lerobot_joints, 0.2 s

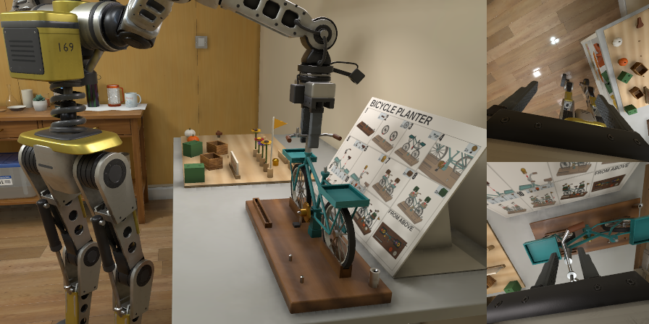R joints 60 130 -96 79 115 -68 -6, 16 -697 209, -3 1 -100, -78 -62 1, 38. L joints 122 53 -97 117 116 -98 65, 354 196 381, 0 0 -100, 0 -100 0, 110. Torso joints 484. Base. Camera -736 -937 404, 84 44 -30, 47 -88 1
{"right_j1.pos": 60.1, "right_j2.pos": 130.2, "right_j3.pos": -96.0, "right_j4.pos": 78.7, "right_j5.pos": 115.4, "right_j6.pos": -68.0, "right_j7.pos": -6.2, "right_grip.pos": 34, "left_j1.pos": 122.1, "left_j2.pos": 52.6, "left_j3.pos": -96.5, "left_j4.pos": 116.9, "left_j5.pos": 116.0, "left_j6.pos": -98.2, "left_j7.pos": 65.1, "left_grip.pos": 100, "t1.pos": 483.9, "forward.pos": 0.0, "left.pos": 0.0, "turn_left.pos": 0.0}

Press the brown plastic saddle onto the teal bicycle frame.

{"right_j1.pos": 58.9, "right_j2.pos": 131.5, "right_j3.pos": -92.9, "right_j4.pos": 78.5, "right_j5.pos": 116.0, "right_j6.pos": -70.6, "right_j7.pos": -6.6, "right_grip.pos": 34, "left_j1.pos": 122.1, "left_j2.pos": 52.5, "left_j3.pos": -96.5, "left_j4.pos": 116.8, "left_j5.pos": 116.0, "left_j6.pos": -98.2, "left_j7.pos": 65.1, "left_grip.pos": 100, "t1.pos": 484.1, "forward.pos": 0.0, "left.pos": 0.0, "turn_left.pos": 0.0}
